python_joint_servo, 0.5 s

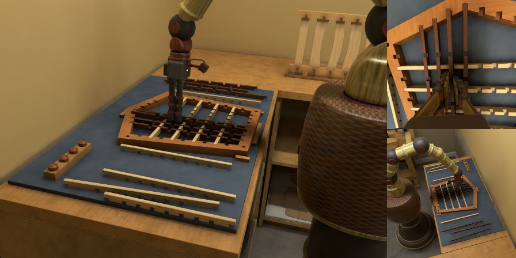R joints 2 26 37 86 12 32 -16, 598 12 56, 0 11 -99, 6 -99 -11, 9. Torso joints 249. Base. Camera 181 1062 537, 29 -86 -42, -94 -34 4
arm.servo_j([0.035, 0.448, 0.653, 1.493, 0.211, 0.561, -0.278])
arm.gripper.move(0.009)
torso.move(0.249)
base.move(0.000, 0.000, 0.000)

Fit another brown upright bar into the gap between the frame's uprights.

arm.servo_j([0.039, 0.444, 0.659, 1.500, 0.213, 0.551, -0.288])
arm.gripper.move(0.000)
